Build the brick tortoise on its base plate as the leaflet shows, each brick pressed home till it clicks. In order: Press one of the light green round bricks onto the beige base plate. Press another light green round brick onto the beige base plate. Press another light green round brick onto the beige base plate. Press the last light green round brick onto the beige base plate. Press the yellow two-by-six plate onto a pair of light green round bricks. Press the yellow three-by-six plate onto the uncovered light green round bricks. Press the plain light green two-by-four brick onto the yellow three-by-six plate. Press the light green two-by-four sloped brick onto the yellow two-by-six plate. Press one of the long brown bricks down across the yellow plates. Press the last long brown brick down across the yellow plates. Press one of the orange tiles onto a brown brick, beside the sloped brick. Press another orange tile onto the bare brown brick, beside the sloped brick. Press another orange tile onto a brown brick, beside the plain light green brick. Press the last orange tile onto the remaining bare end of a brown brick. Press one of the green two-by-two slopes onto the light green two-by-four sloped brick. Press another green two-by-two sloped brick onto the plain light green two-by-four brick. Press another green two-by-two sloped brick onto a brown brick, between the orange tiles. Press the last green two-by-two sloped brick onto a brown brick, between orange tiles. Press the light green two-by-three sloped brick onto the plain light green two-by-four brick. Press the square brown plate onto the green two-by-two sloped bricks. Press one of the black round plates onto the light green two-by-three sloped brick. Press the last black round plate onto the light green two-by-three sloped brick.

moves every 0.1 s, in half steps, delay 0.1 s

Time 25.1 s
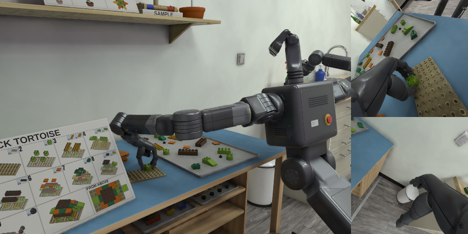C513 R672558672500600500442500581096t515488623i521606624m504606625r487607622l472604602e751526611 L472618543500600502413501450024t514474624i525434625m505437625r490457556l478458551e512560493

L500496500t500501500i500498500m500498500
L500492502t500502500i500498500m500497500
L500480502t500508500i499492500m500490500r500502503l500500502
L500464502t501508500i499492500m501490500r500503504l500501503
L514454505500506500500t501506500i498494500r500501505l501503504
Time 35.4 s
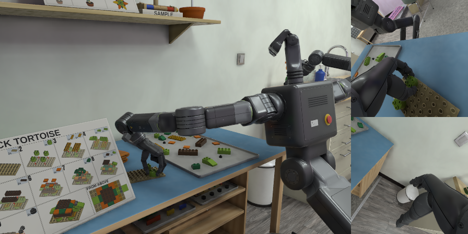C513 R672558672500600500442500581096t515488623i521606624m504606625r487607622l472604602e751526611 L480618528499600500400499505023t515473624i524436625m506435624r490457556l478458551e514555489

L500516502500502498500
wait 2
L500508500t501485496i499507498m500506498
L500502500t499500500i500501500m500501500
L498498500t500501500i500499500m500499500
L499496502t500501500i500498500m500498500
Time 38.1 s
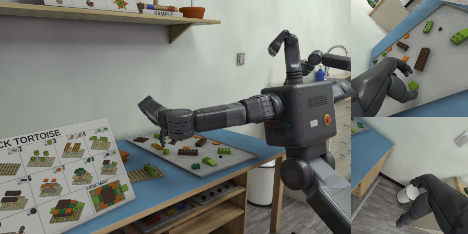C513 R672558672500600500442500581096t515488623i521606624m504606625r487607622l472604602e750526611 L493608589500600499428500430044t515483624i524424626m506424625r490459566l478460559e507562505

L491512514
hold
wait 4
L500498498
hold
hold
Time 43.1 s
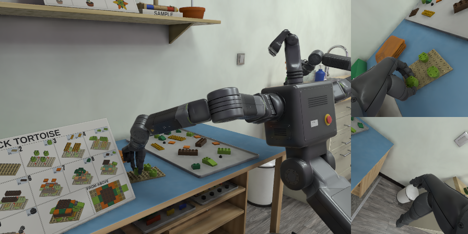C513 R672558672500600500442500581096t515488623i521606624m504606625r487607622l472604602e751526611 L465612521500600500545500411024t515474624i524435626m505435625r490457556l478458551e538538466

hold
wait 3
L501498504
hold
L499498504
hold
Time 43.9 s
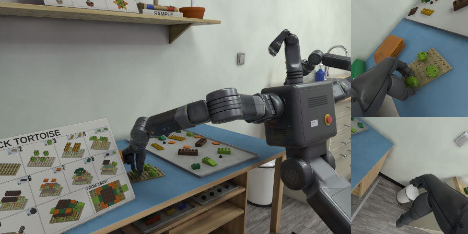C513 R672558672500600500442500581096t515488623i521606624m504606625r487607622l472604602e751526611 L465614521500600500545500411024t515474624i524435626m505435625r490457556l478458551e538538466

hold
hold
L500504502500498500500
L500508502500496500500
L500510502
L500506502
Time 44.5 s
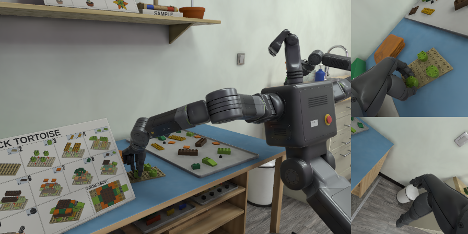C513 R672558672500600500442500581096t515488623i521606624m504606625r487607622l472604602e751526611 L465615521500600500546500411024t515474624i524435626m505435625r490457556l478458551e538538467

L499504504
L499504504
L500506502
L500508502
L500510502
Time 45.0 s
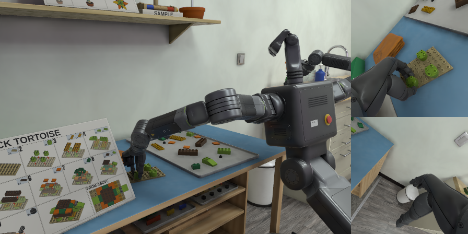C513 R672558672500600500442500581096t515488623i521606624m504606625r487607622l472604602e751526611 L465616521500600500546500411024t515474624i524435626m505435625r490457556l478458551e537539467

L500514502
L500518502
L500522502
L500518500
hold
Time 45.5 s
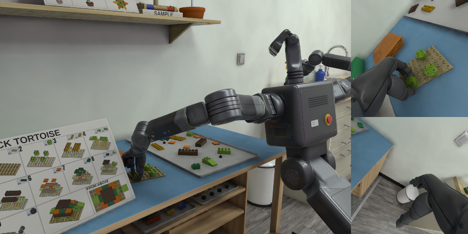C513 R672558672500600500442500581096t515488623i521606624m504606625r487607622l472604602e750526611 L465618521499600501546501411023t515474624i524436626m505435625r490457556l478458551e537539467

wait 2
L500508500t501485496i499508498m500506498
L500502500t500499500i500500501m500501500
L500500502t500501500i500499500m500499500
L500498502t500501500i500498500m500498500
L502494500t500501500i500497500m500498500
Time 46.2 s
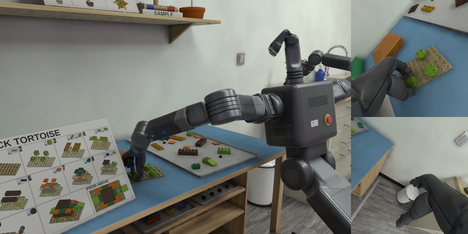C513 R672558672500600500442500581096t515488623i521606624m504606625r487607622l472604602e750526611 L465617521500600500546500411026t514476625i524435626m505435625r490457556l478458551e537539467

L500488500t500502500i500497500m500497500
L500470502t500507500i500491500m500491500r500502504l500501503
L500456510i500491499r500501503
L503452538m501494500r500502507l501502506
L506460570t501501500m501498500r500500504l500501503
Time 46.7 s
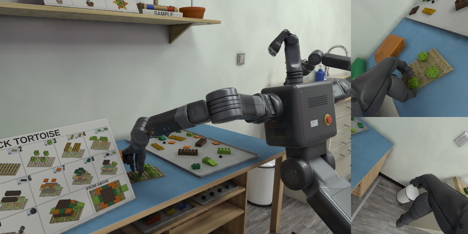C513 R672558672500600500442500581096t515488623i521606624m504606625r487607622l472604602e751526611 L465613522500600500546500411040t514482625i524426626m505426625r490458559l478459553e538538466

L507474601r500500504l500500503
L507488618r500500502l500500502
L509498625r500500502
L511500627r500500502
L511498627r500500502l501500501
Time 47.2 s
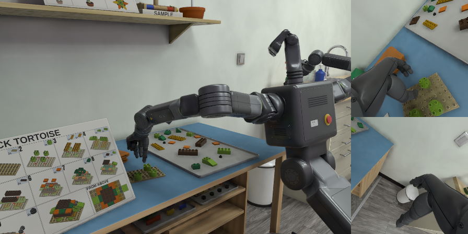C513 R672558672500600500442500581096t515488623i521606624m504606625r487607622l472604602e751526611 L467607544500600500546500411044t515483625i524423625m506424625r490459564l478460558e530536473

L509498625r500501501
L509498625r500501501
L509500625l500501501
L509500625
L509500625500496500500
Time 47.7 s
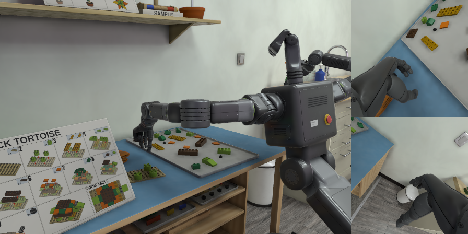C513 R672558672500600500442500581096t515488623i521606624m504606625r487607622l472604602e751526611 L469607575500600500546500411044t515483625i524423625m506424625r490460566l479460559e516550486

L509498625500486500500
L511498625500474502500
L510498623500464502500
L509498619500460502500
L510498611500458502500
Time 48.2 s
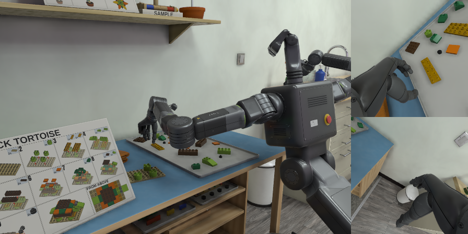C513 R672558672500600500442500581096t515488623i521606624m504606625r487607622l472604602e751526611 L471607605501600500559500419044t515483625i524423625m506424625r490460566l478461559e507572511

L510498603500458502500
L508498595500458502500
L506498589500458500500
L507498583500458500500
L508498578500458500500e519492607
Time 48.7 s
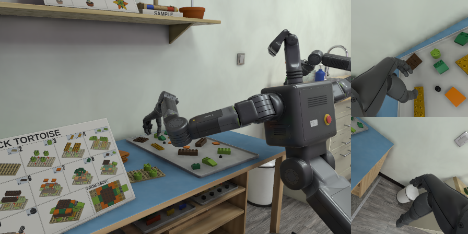C513 R672558672500600500442500581096t515488623i521606624m504606625r487607622l472604602e751526611 L473607631500600500583500445044t515483625i524423625m506424625r490460566l478461559e506580541

L507498572500460502500
L506498570500460502500
L505498567500460502500
L504498563500460500500
L505500554500464500500
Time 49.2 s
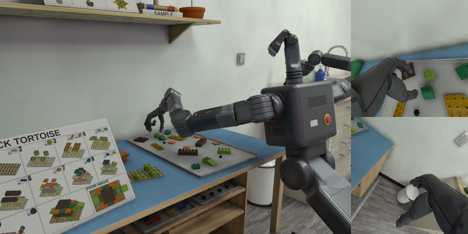C513 R672558672500600500442500581096t515488623i521606624m504606625r487607622l472604602e751526611 L475607651500600500598500480044t515483625i524423625m506424625r490460566l478461559e515576572

L504504544500470500500
L503510532500476502500
L503514522500484502500
L500510510500492502500
hold
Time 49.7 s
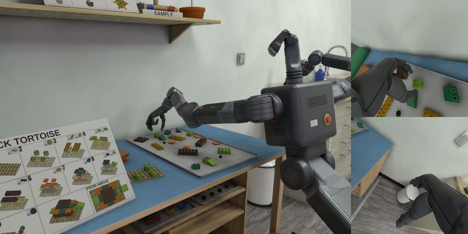C513 R672558672500600500442500581096t515488623i521606624m504606625r487607622l472604602e751526610 L476609660500600500600500501044t515483625i524423625m506424625r490460566l478461559e523572584

hold
hold
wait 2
L501498494
L500498492
hold
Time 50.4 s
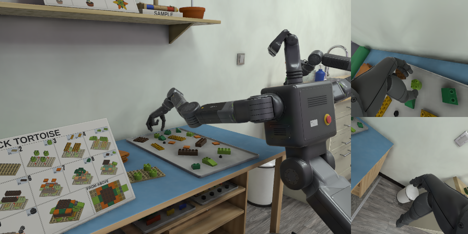C513 R672558672500600500442500581096t515488623i521606624m504606625r487607622l472604602e751526610 L475610660500600500600500502044t515483625i524423625m506424625r490460566l478461559e523572585

hold
hold
L501516496
L501530496
L501538494
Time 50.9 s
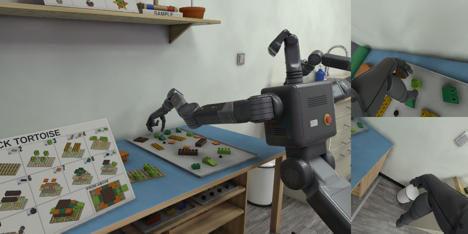C513 R672558672500600500442500581096t515488623i521606624m504606625r487607622l472604602e751526610 L476612659500600500600500502044t515483625i524423625m506424625r490460566l478461559e523573584

L499528496t500497500i500502500m500502500
L500518498t500495500i500504500m500505500
L500508498t500495500i500504500
Lt500495500i500504500m500505500
L500500498t500496500i500504500m500505500
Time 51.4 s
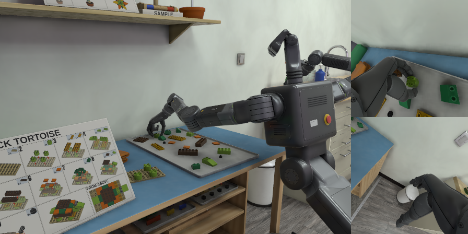C513 R672558672500600500442500581096t515488623i521606624m504606625r487607622l472604602e751526610 L476618659500600500600500502035t515478625i524427625m506429625r490460566l478461559e523576583

L500498498t500496500i500504500m500505500
Lt500496500i500504500m500505500
L500496498t500498500i500504500m500500501
L500494498t499500500i500504501m500499500
L500490498i500504500
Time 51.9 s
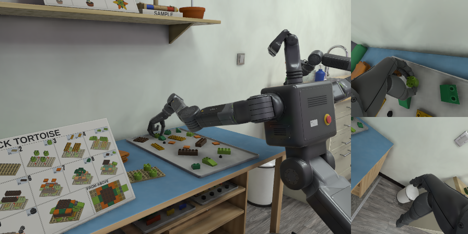C513 R672558672500600500442500581096t515488623i521606624m504606625r487607622l472604602e751526610 L476618659500600500600500502028t515475625i524432625m506432626r490460566l478461559e523576583

L501486498t501488497i499504499m500506498r500500499l501500499
L500474498t502477493i498507497m500511496r500500497l501500497
L499458496t502480495i498506498m500509497
L500434498t502481495i499508498m499510497r500500497
L500420492t502480494i499509497m499511496r500500497l501499497
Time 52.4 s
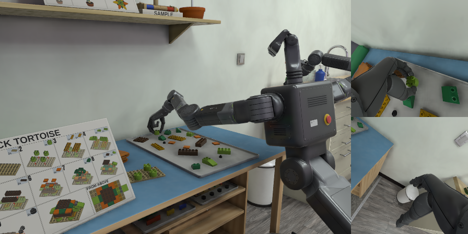C513 R672558672500600500442500581096t515488623i521606624m504606625r487607622l472604602e751526610 L476611659500600500600500502025t515473624i524433625m506433625r490460563l479461557e523574583

L494418466i499510497e472468476
L491432434500500498500t502479494r500500497
L485458403t502477493i498511497m500512496r500500497l500500498
L483484385t503475491i498512496m500513495l500500498
L481496377t503472490i498513496m500514494r500499497
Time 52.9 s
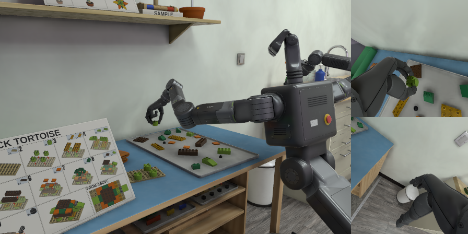C513 R672558672500600500442500581096t515488623i521606624m504606625r487607622l472604602e751526610 L474596646500600500600500502024t515473624i524433625m506434625r490460559l479460553e515570574

L482500379l500499498
L484500378
L483500377e475508383
L483498377r499499499l500499499e480500379
L481498377e488494380
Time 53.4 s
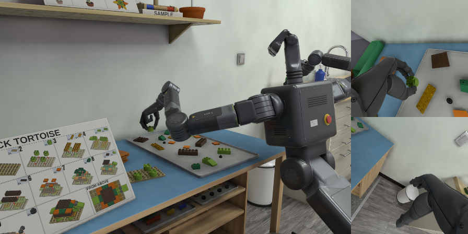C513 R672558672500600500442500581096t515488623i521606624m504606625r487607622l472604602e751526611 L470596617500600500600500502024t516472624i524434625m506434625r490459557l479459551e506576546

L481498377500494500500e497490384
L484498378500488500500r500498499e503482388
L484498380500478498500e507476398
L485500382500470498500
L484498387500464500500
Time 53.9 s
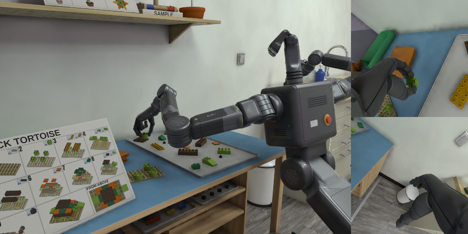C513 R672558672500600500442500581096t515488623i521606624m504606625r487607622l472604602e750526611 L465596587500600501599500512024t516472624i524434625m506434625r490457556l478458550e505573518

L485498391498460500500
L486498398498460499500
L486498407500458498500
L488498414500460500500
L489498418500458500500
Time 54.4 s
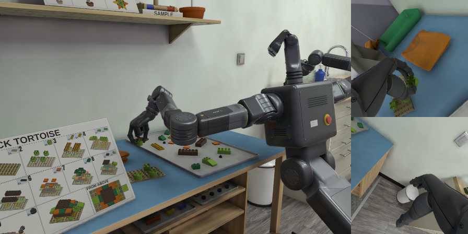C513 R672558672500600500442500581096t515488623i521606624m504606625r487607622l472604602e750526611 L462596561500600501590499544024t516472624i524434625m506434625r490457556l478458550e509565500

L490498422498458500500
L489498427498458500500
L490500430500460500500
L491506434500462498500
L493524442500464498500
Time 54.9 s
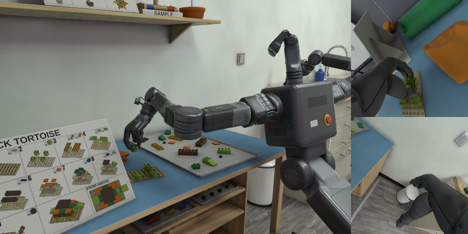C513 R672558672500600500442500581096t515488623i521606624m504606625r487607622l472604602e750526611 L459597543500600501569500572024t516472624i524434625m506434625r490457556l478458550e513558492

L493542454498468500500
L496560474498480500500
L500568490
L500560500
L500544502
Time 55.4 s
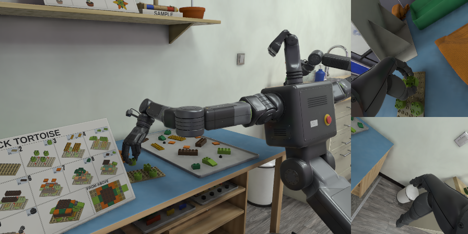C513 R672558672500600500442500581096t515488623i521606624m504606625r487607622l472604602e750526611 L458609535500600500555500584024t516472624i524434625m506434625r490457556l478458550e514556490

L500522502
Lt502473490
hold
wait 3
L501498504
hold
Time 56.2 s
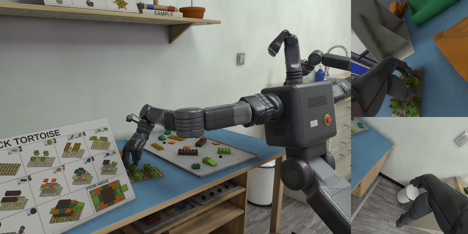C513 R672558672500600500442500581096t515488623i521606624m504606625r487607622l472604602e750526611 L458614535500600500555500583024t515472624i524434625m506434625r490457556l478458550e514557490

hold
hold
L502504501500502500500
L502508501
L502510501500502500500
L500506500
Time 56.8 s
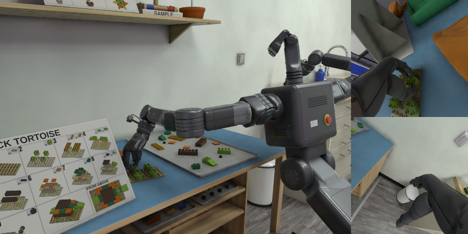C513 R672558672500600500442500581096t515488623i521606624m504606625r487607622l472604602e750526611 L458614535500600500556500583024t515472624i524434625m506434625r490457556l478458550e514557490

L500504500
L500504500
L500506502
L500510502
L500512502
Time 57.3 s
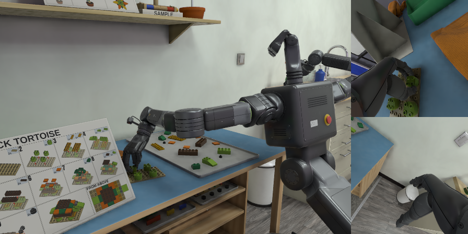C513 R672558672500600500442500581096t515488623i521606624m504606625r487607622l472604602e750526611 L458616535500600500556500583024t515472624i524434625m506434625r490457556l478458550e514557490

L500514502
L500518502
L500520502
L500518502
hold
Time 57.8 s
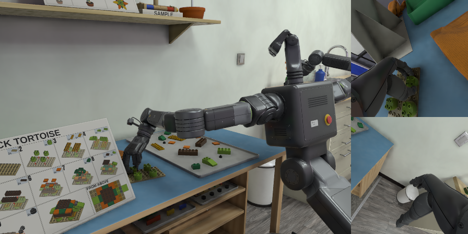C513 R672558672500600500442500581096t515488623i521606624m504606625r487607622l472604602e750526611 L458617535499600500556500583023t515473624i524434625m506434624r490457556l478458550e513558490

hold
L500508502t501479494i499509498m500510497
L500502502t500493498i500503499m500504499
L500498502t500501500i500499500m500499500
L500496502t500501500
L502494501t500501500i499498500m500498500
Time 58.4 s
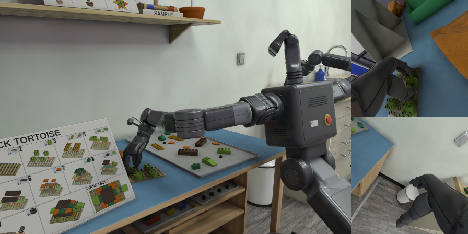C513 R672558672500600500442500581096t515488623i521606624m504606625r487607622l472604602e750526611 L458617535500600500556500583026t515474624i524433625m506433625r490457556l478458550e513558490

L502488500t500502500i500498500m500498500
L500476500t500506500i500494500m500494500r500501501l500501501
L500462500t500508500i500492500m500492500r500501502l500501503
L500444502t500506500i500494500m500494500r500502506l501502506
L500436502r500501504
